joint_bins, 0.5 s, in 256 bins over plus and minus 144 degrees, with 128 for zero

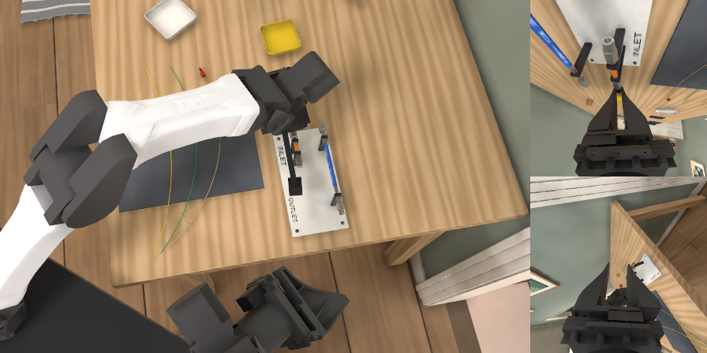R joints 65 7 129 27 153 -2, 310 -122 171, 86 -26 -43, -32 38 -87, 30. L joints 26 51 69 36 115 64, 571 86 67, 53 21 -82, -62 76 -21, 8. Camera 201 -80 912, 29 17 -94, 49 -87 -1

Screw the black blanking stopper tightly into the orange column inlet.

128 128 128 128 128 128 102 124 117 162 83 116 132 11
